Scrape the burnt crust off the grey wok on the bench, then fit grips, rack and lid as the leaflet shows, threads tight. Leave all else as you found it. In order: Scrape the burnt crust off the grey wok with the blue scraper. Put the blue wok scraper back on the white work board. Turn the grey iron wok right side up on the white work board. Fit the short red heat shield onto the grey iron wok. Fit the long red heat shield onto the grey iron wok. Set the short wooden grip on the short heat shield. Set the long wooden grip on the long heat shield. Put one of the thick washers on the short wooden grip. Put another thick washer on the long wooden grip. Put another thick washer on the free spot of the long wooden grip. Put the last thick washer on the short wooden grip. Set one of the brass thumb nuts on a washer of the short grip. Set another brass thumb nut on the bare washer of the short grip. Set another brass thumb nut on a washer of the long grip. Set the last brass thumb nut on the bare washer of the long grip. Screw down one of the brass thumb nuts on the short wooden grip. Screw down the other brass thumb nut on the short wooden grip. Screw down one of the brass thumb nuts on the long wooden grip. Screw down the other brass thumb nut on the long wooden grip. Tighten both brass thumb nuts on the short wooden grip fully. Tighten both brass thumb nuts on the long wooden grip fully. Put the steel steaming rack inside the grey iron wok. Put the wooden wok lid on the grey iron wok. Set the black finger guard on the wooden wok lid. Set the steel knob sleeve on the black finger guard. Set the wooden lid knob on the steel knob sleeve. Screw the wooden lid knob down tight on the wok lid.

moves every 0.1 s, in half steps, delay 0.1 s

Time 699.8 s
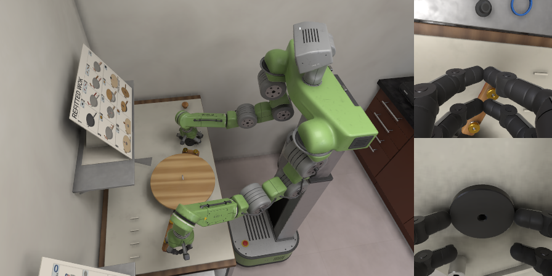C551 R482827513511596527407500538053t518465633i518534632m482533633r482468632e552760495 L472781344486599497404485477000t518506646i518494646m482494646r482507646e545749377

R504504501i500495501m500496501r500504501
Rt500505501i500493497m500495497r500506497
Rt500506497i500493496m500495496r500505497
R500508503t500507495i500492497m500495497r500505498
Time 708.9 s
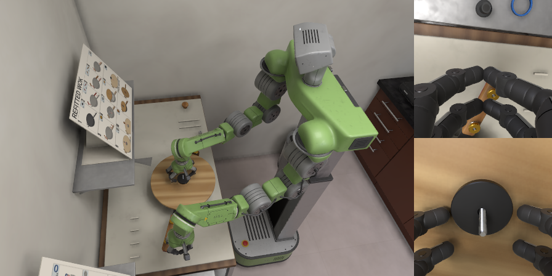C551 R472801437495599511408500461062t518461641i518540642m482538639r482462639e539749472 L472780344486599497404485477000t518506646i518493646m482494646r482507646e545749377

Rt500501496
Rt500501499
R500498503t500501501
R500490503i500501501
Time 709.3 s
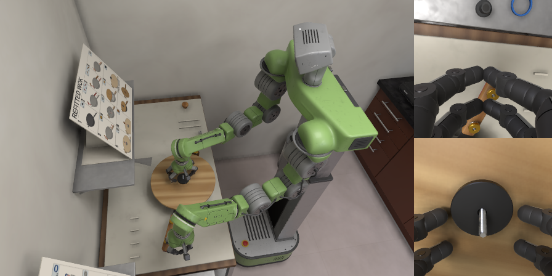C551 R472801437495599511408499461063t519461639i518540641m482538640r482461640e539749473 L472780344486599497404485477000t518506646i518493646m482494646r482507646e545749377

R501478501
R501464501i500499499
R503454503i500498498
R503454503
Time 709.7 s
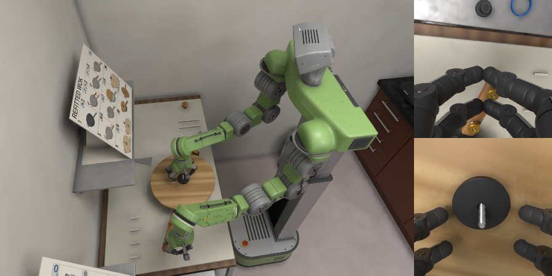C551 R472797437495599512408500461064t519461640i518541641m482538640r482461640e539747472 L472781344486599497404485477000t518506646i518493646m482494646r482507646e545749377

R503464503
R501478501
hold
hold
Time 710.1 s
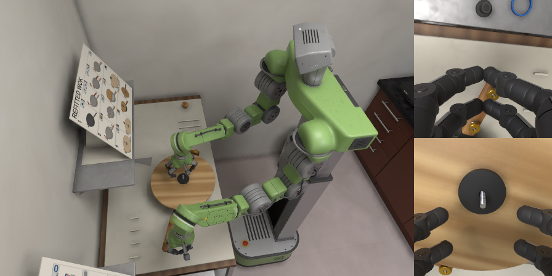C551 R472790437495599511408499461062t519461640i518539640m482538640r482461640e538742472 L472780344486599497404485477000t518506646i518493646m482494646r482507646e545749377

hold
Rt500498501i500502501m500502501r500498501
Rt500490505i500510505m500510505r500490505 Lr500497499
Rt500478508i500521508m500521508r500481507
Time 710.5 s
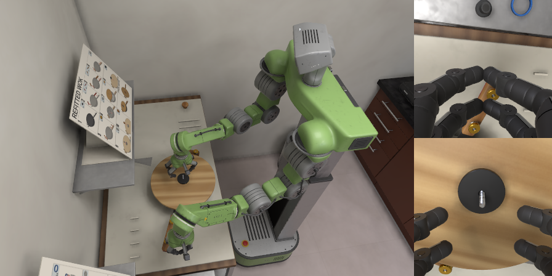C551 R472790437495599512408500461065t519459641i518540641m482540640r482460641e538742472 L472781344486599497404485477000t518506646i518493646m482494646r482507646e545749377

Rt500471505i500527506m500528506r500473505
Rt500481502i500523502m500524502r500476502
Rt500491499i500513499m500514499r500485499
Rt500495499m500505499
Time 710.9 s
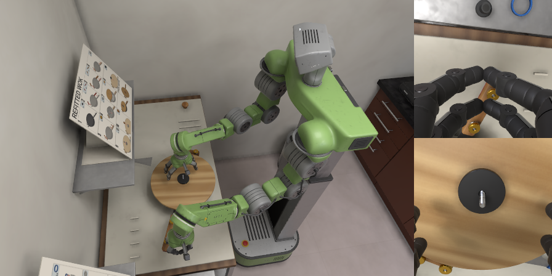C551 R472790437495599512408500461126t519430647i518573647m482573647r482427647e538742472 L472781344486599497404485477000t518506646i518493646m482494646r482507646e545749377

hold
hold
hold
R500498508497502500500t500508500i500495500m500495500r500506500
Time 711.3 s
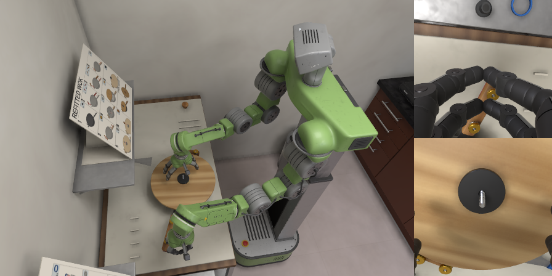C551 R472790437495599512408500461126t519426646i518574647m482574647r482426646e538742472 L472780344486599497404485477000t518506646i518493646m482494646r482507646e545749377

R499498516494502500500t500513500i500489500m500489500r500512500
R497498530492504500500t500512500i500489500m500489500r500512500
R494496544486508500500t500508500i500489500m500490500r500512500
R490494557482510502500t500505500i500489500m500489500r500512500
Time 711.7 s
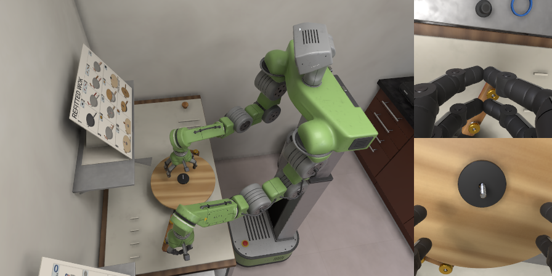C551 R470790442495600506407497464104t519440647i518561647m482561647r482440647e540743476 L472781344486599497404485477000t518506646i518493646m482494646r482507646e545749377

R489496564480510501500t500504500i500489500m500489500r500512500
R489496567480512501500t500505500i500489500m500490500r500512500
R491496568480512501500t500507500i500489500m500489500r500512500
R496500565480512501500t500508500i500489500m500489500r500512500
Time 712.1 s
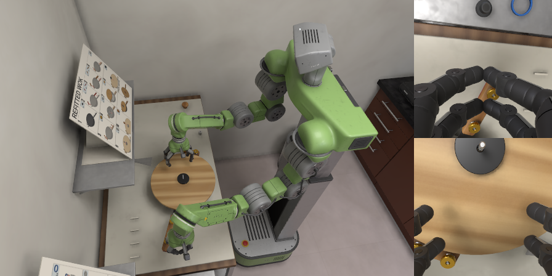C551 R468789455494599492404492473084t519447647i518547647m482548647r482455647e542745484 L472780344486599497404485477000t518506646i518493646m482494646r482507646e545749377

R503504564480510501500t500508500i500489500m500489500r500512500
R513510562482510499500t500508500i500488500m500489500r500512500
R519514562483508498500t500509500i500488500m500488500r500512500
R526518560481508496500t500509500i500488500m500488500r500505500
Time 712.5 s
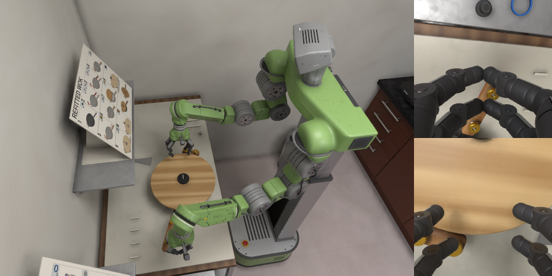C551 R469790465494598480403490480062t519456647i518535647m482536647r482468647e546749490 L472780344486599497404485477000t518506646i518493646m482494646r482507646e545749377

R527518559481508496500t500511500i500494500m500494500r500505500
R530520558484508496500t500512500i500496500m500495500
R529520557484508496500t500501499i500496499m500496499r500503499
R529520557484508496500t500505498i500490497m500489497r500510497
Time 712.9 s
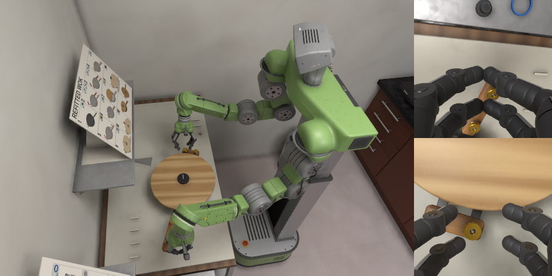C551 R475795478495594467401490488040t519470647i518525647m482526647r482474647e553753496 L472780344486599497404485477000t518506646i518493646m482494646r482507646e545749377

R529518557484508496500t500505500i500499500m500499500r500501500
R530520558484508496500t500506500i500495499m500495499r500505500
R530520558484510496500t500500501i500504501m500504501r500496501
R529520557483508498500t500501500i500501500m500501500r500499500
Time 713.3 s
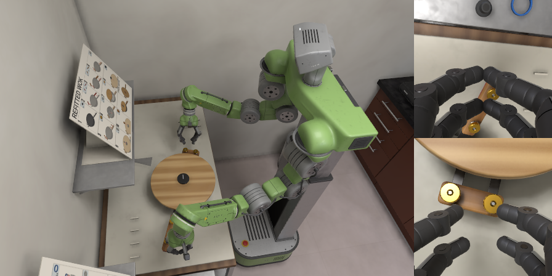C551 R480799490495590456400492495030t519474646i518521646m482521646r482479646e557755499 L472780344486599497404485477000t518506646i518493646m482494646r482507646e545749377

R529520557481508496500i500504501m500504501r500496501
R530520558483508495500
R529518557484508496500
R529520557484508496500
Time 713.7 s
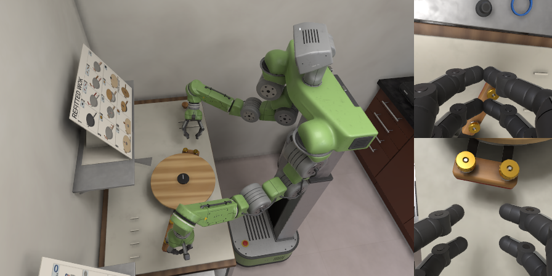C551 R486803501494584446400494501033t519475646i518524647m482525647r482475647e559755502 L472780344486599497404485477000t518506646i518493646m482494646r482507646e545749377

R529520557484508496500i500501500
R529520557484508496500
R529518557484508496500
R529520554484508496500
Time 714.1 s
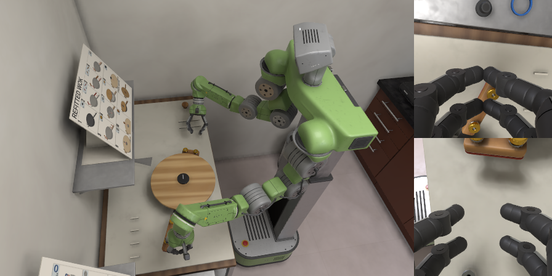C551 R491807513493577436400497508034t519475646i518525647m482525647r482475647e557754507 L472780344486599497404485477000t518506646i518493646m482494646r482507646e545749377

R526520549486508498500
R521516539490506499500
R516514526493504499500
R509508514
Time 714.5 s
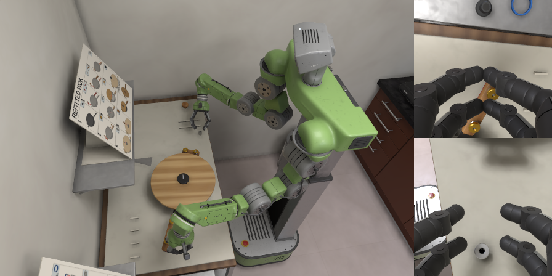C551 R495810521491572431401499512034t519475646i518525647m482525647r482475647e556754511 L472780344486599497404485477000t518506646i518493646m482494646r482507646e545749377

R506506505
hold
R501500499500500500500
hold
hold
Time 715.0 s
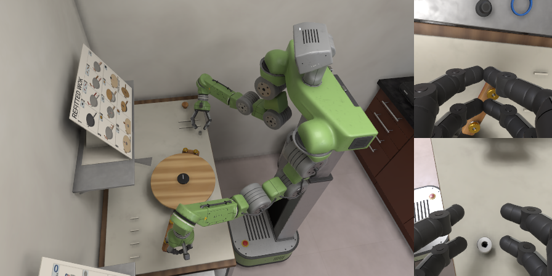C551 R495811522491571430401500513034t519475646i518525647m482525647r482475647e555755512 L472780344486599497404485477000t518506646i518493646m482494646r482507646e545749377

R501498501 Lr500496499
hold
R503502500
R501510499 Lr500496498
R503520497
R501530496
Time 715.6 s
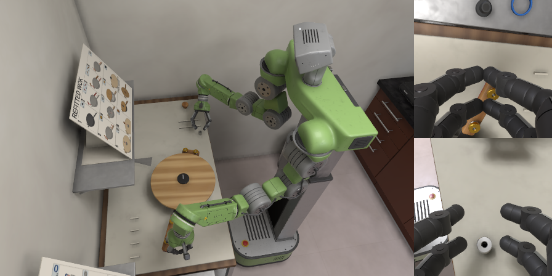C551 R495812522491571430401500513034t519475646i518525647m482525647r482475647e555755512 L472780344486599497404485477000t518506646i518493646m482494646r482507646e545749377

R501532496
R501526499
R503520500
R503518500
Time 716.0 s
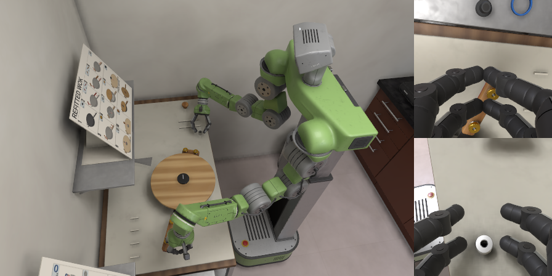C551 R495819521491571430401500512034t519475646i518525647m482525647r482475647e555759512 L472780344486599497404485477000t518506646i518493646m482494646r482507646e545749377

R501514499
R501510499
hold
R501502501
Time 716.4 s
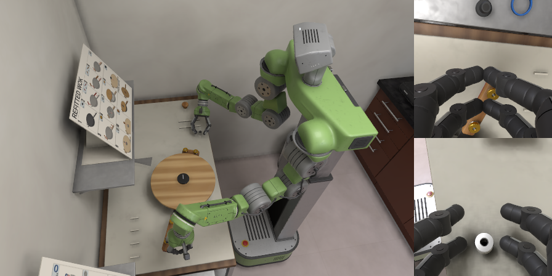C551 R495821521491571430401500513034t519475646i518525647m482525647r482475647e555761513 L472780344486599497404485477000t518506646i518493646m482494646r482507646e545749377

Lr500497499
Rt500505500i500494500m500494500r500506500
Rt500511500i500489500m500488500r500512500
Rt500511500i500488500m500488500r500512500 Lm500503498r500497498
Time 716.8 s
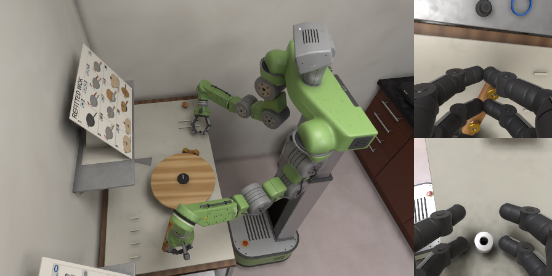C551 R495822521491571430401500513028t519478646i518522647m482522647r482478647e555761513 L472780344486599497404485477000t518506646i518493646m482494646r482507646e545749377

Rt500502499i500495498m500495498r500505498
Rt500503498i500492497m500491496r500509496
Rt500507497i500489495m500486494r500514494
Rt500509497i500488495m500484494r500516494 Lr500497499
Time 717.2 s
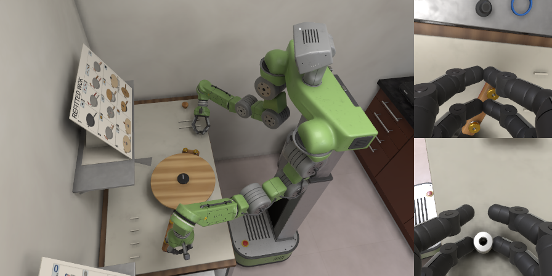C551 R495822521491571430401500513005t519488644i518509644m482515646r482484646e555761513 L472780344486599497404485477000t518506646i518493646m482494646r482507645e545749377

Rt500505498m500485494r500515494
Ri500497499
Rt500495502i500506503m500494498r500506498
Rt500494502i500509503m500497499r500503499
Rt500497501i500505502m500494498r500506498
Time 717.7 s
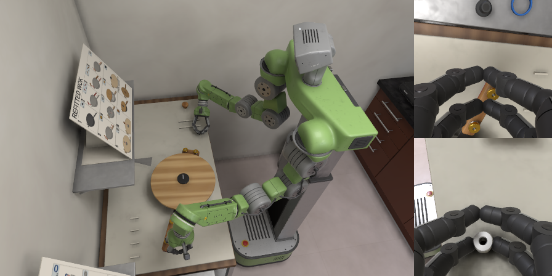C551 R495822521491571430401500513000t519490644i518505643m482515646r482485646e555761513 L472780344486599497404485477000t518506646i518493646m482494645r482507646e545749377

Rt500504498i500496498m500488495r500512495
Rt500507497i500490495m500484493r500516493
Ri500492496m500485494
Rt500502499i500496498r500515494
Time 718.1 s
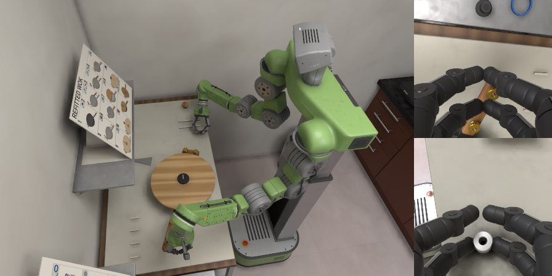C551 R495822521491571430401500513000t519491643i518506642m482515646r482485646e555761513 L472780344486599497404485477000t518506646i518493646m482494645r482507646e545749377

Rt500499501i500501501m500489496r500511496
Rt500494503i500508504m500497500r500503500 Lt500497499
Rm500497499r500503499
Rt500499500i500501500m500491497r500509497 Lm500504499r500496499
Rt500506497i500491496m500485494r500516494
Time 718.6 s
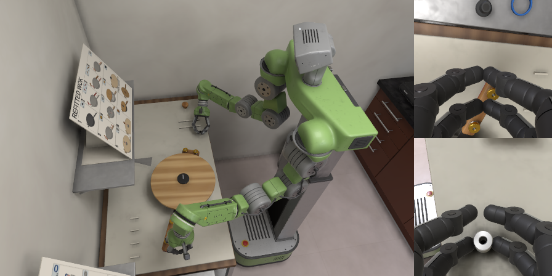C551 R495822521491571430401500513008t519487645i518510645m482516646r482484646e555761513 L472780344486599497404485477000t518506646i518493646m482494645r482507646e545749377

Rt500507497m500485494r500516494
hold
Rt500502499r500514494 Lt500498499
Rt500495502i500506502m500495498r500505498
Rt500494502i500509503m500497499r500502499
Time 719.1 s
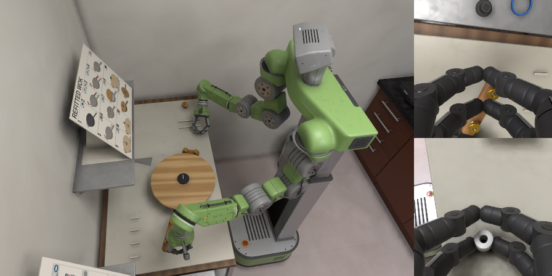C551 R495822521491571430401500513000t519491643i518504642m482515646r482486646e555761513 L472780344486599497404485477000t518506646i518493646m482494646r482507646e545749377

Rt500496501i500505502m500495498r500505498
Rt500503498i500496498m500488495r500512495
Rt500507498i500490496m500485494r500515494
Rt500506498
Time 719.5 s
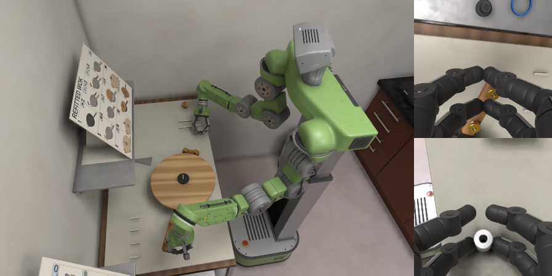C551 R495822521491571430401500513006t519487644i518509644m482515646r482485646e555761513 L472780344486599497404485477000t518506646i518493646m482494646r482507646e545749377

Ri500496498
Rt500499500i500501500m500490496r500510496
Rt500494502i500509503m500498499r500502499
hold
Rt500499500i500501501m500492497r500508497
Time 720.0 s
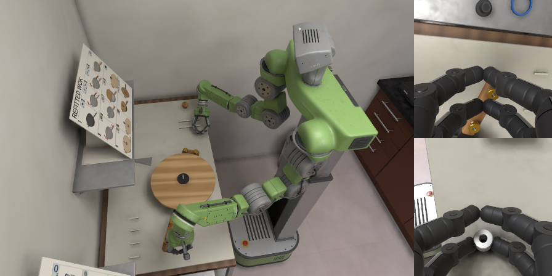C551 R495822521491571430401500513001t519489644i518507642m482515646r482485646e555761513 L472780344486599497404485477000t518506646i518493646m482494646r482507646e545749377

Rt500506498i500491497m500485494r500515494
Ri500490496
hold
Rt500502499
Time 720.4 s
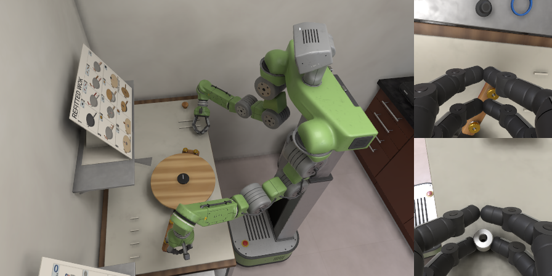C551 R495822521491571430401500513000t519491643i518505642m482514645r482486645e555761513 L472780344486599497404485477000t518506646i518493646m482494646r482507646e545749377

Rt500496502i500506503m500495499r500505499
Rt500494502i500509503m500498499r500502499
Rt500496501i500505502m500495498r500505498
Rt500503498i500496498m500489495r500511495
Rt500507497i500491496m500485494r500515494
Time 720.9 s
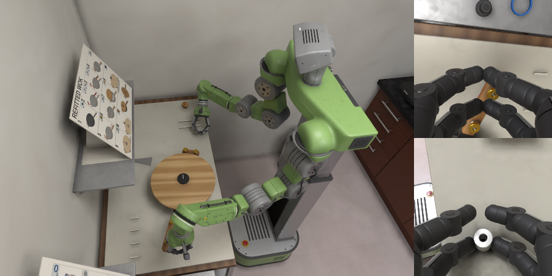C551 R495822521491571430401500513008t519486645i518511644m482515646r482485646e555761513 L472780344486599497404485477000t518506646i518493646m482494646r482507646e545749377

hold
hold
Rt500499501i500501501m500490497r500510497
Rt500494503i500508504m500498500r500502500
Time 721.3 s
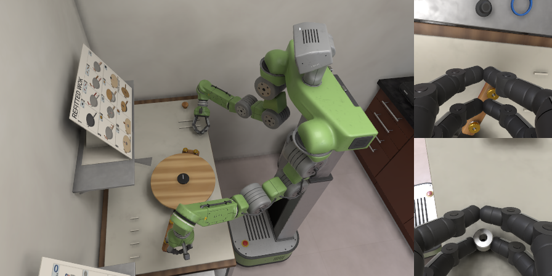C551 R495822521491571430401500513000t519491643i518505642m482514645r482486645e555761513 L472780344486599497404485477000t518506646i518493646m482494646r482507646e545749377

hold
Rt500499500i500501500m500492497r500508497
Rt500506497i500491496m500486494r500514494
Rt500507497i500490495m500486494r500514494
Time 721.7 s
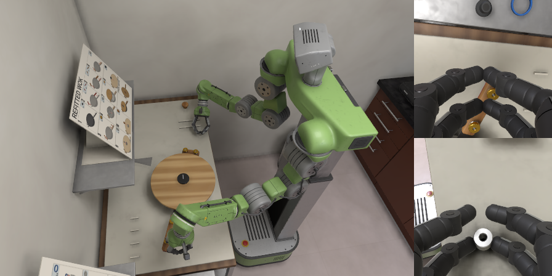C551 R495822521491571430401500513006t519487645i518509644m482514646r482486646e555761513 L472780344486599497404485477000t518506646i518493646m482494646r482507646e545749377

Ri500494497r500514494
hold
Rt500496502i500506503m500496499r500504499
Rt500494502i500509503m500498499r500501499
Rt500496501i500505502m500496498r500504498
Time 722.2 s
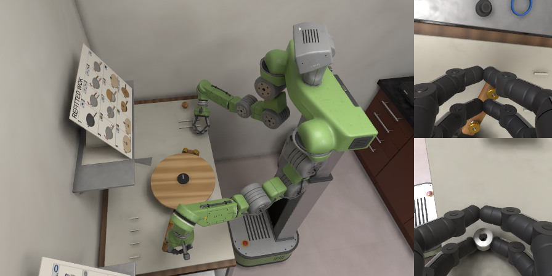C551 R495822521491571430401500513002t519489644i518507643m482514646r482486646e555761513 L472780344486599497404485477000t518506646i518493646m482494646r482507646e545749377

Rt500503499i500496498m500489496r500511496
R501498499t500507497i500490496m500486494r500515494
R503498497t500506498
R503498497i500496498 Lr500497499
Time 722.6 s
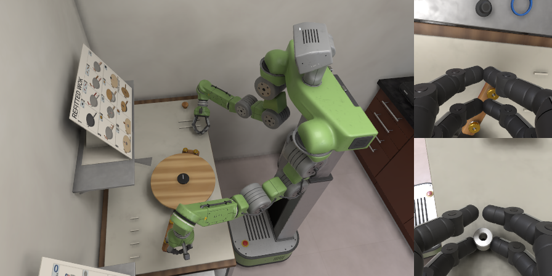C551 R495822521491571430401500513000t519491643i518505642m482514645r482486645e555761512 L472780344486599497404485477000t518506646i518493646m482494646r482507646e545749377

Rt500499501i500501501m500491497r500509497
Rt500494503i500509504m500499500r500501500
Rt500494502i500508503 Lm500503498r500497498
Rt500499500i500502500m500494497r500506497
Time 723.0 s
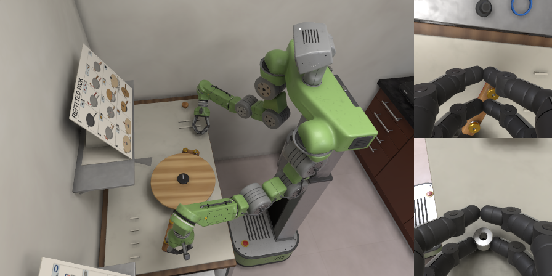C551 R495821521491571430401500513002t519489644i518507643m482514646r482486646e555761512 L472780344486599497404485477000t518506646i518493646m482494646r482507646e545749377

Rt500500499i500501499m500495498r500504498
Rt500495501i500507501m500503500r500497500 Lm500503499
Rt500489502i500513503m500509501r500491501
Rt500489502i500513503m500510501r500490501
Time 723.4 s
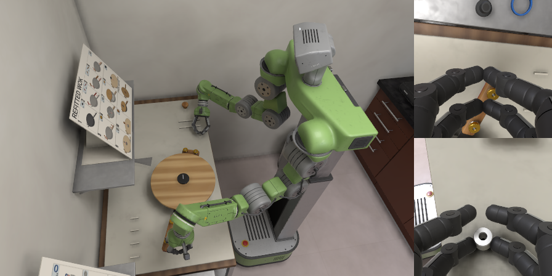C551 R495822521491571430401500513015t519484646i518514645m482516646r482484646e555761512 L472780344486599497404485477000t518506646i518493646m482494646r482507645e545749377

Rm500508501
Ri500504500
hold
hold
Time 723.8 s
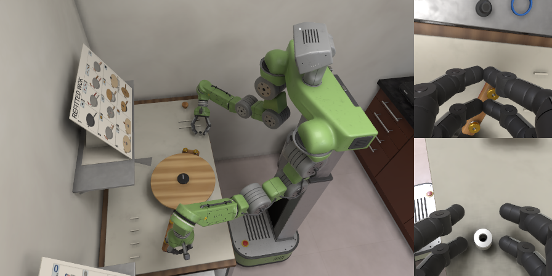C551 R495821521491571430401500513034t519475647i518525646m482525647r482475646e555761512 L472780344486599497404485477000t518506646i518493646m482494646r482507645e545749377

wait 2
R501494499
R501488499 Lm500504499
R501476499
R503464500 Lr500496499
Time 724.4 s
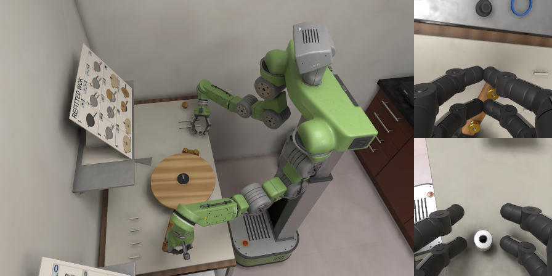C551 R495820521491571430401500513034t519475647i518525646m482525647r482475646e555760512 L472780344486599497404485477000t518506646i518493646m482494646r482507645e545749377

R503464500
R503474500 Lr500496499
R500486500
R500494500
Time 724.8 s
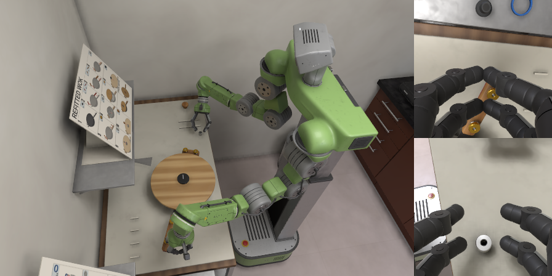C551 R495814521491571430401500513034t519475647i518525646m482525647r482475646e555756512 L472780344486599497404485477000t518506646i518493646m482494646r482507646e545749377

hold
hold
R504496498506498500500
R504494496511494500500
R503492491520486499500e505510483 Le499498499
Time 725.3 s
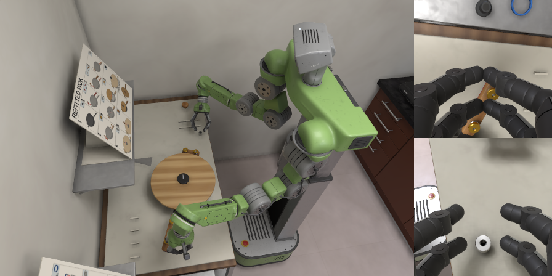C551 R495814521491572431401500512034t519475647i518525646m482525647r482475646e555756512 L472780344486599497404485477000t518506646i518493646m482494646r482507646e545749377

R502490486528478499500
R502488483537474499500
R504488484538474500500
R505494486533478500500
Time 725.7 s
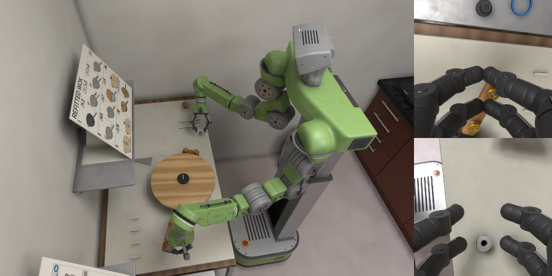C551 R495812519500584445400499499034t519475647i518525646m482525647r482475646e557757507 L472780344486599497404485477000t518506646i518493646m482494646r482507646e545749377

R504496490521484501500
R503500494511492500500
R501502499
hold
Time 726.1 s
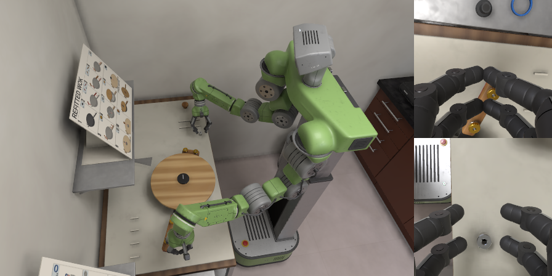C551 R496812517505592461401500487034t519475647i518525646m482525647r482475646e559758503 L472780344486599497404485477000t518506646i518493646m482494646r482507646e545749377

R501500501500500500500
hold
hold
R501506501
R500516503
